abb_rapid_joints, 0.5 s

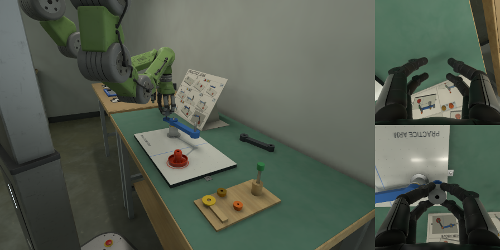R joints -26 -4 47 69 122 145 79, 467 -11 122, 0 0 -100, 35 94 0, 8, tips 20 -11 144, 18 13 145, -18 10 145, -18 -12 145. L joints 5 33 15 53 137 124 -8, 629 244 99, 1 0 -100, 76 64 0, 38, tips 18 27 147, 18 -27 147, -18 -27 147, -18 27 147. Torso joints 827. Base. Camera -227 -744 461, 70 60 -38, 66 -75 2
T_ROB_R: MoveAbsJ [-25.9,-4.0,46.7,68.8,122.2,144.8,78.9], vmax, fine, tool0;
T_ROB_R: g_MoveTo 7.7;
T_ROB_R: Set_thumb [20.5,-10.6,144.1];
T_ROB_R: Set_index [18.4,13.0,145.1];
T_ROB_R: Set_middle [-18.4,10.5,144.8];
T_ROB_R: Set_ring [-18.4,-12.4,144.8];
T_ROB_L: MoveAbsJ [4.8,32.7,14.7,52.6,137.1,123.7,-7.7], vmax, fine, tool0;
T_ROB_L: g_MoveTo 38.4;
T_ROB_L: Set_thumb [18.4,27.3,146.6];
T_ROB_L: Set_index [18.4,-27.1,146.7];
T_ROB_L: Set_middle [-18.4,-27.0,146.7];
T_ROB_L: Set_ring [-18.4,27.2,146.7];
Set_torso [827.4];
Set_base [0.0,0.0,0.0];

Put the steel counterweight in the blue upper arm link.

T_ROB_R: MoveAbsJ [-25.8,-3.2,42.2,70.2,125.8,140.1,82.4], vmax, fine, tool0;
T_ROB_R: g_MoveTo 17.1;
T_ROB_R: Set_thumb [19.6,-21.7,146.2];
T_ROB_R: Set_index [18.4,21.1,146.2];
T_ROB_R: Set_middle [-18.4,21.5,145.8];
T_ROB_R: Set_ring [-18.4,-21.4,145.8];
T_ROB_L: MoveAbsJ [4.8,32.6,14.8,52.7,137.1,123.7,-7.7], vmax, fine, tool0;
T_ROB_L: g_MoveTo 38.3;
T_ROB_L: Set_index [18.4,-27.4,146.6];
T_ROB_L: Set_middle [-18.4,-27.0,146.6];
T_ROB_L: Set_ring [-18.4,27.2,146.6];
Set_base [0.1,0.1,0.0];
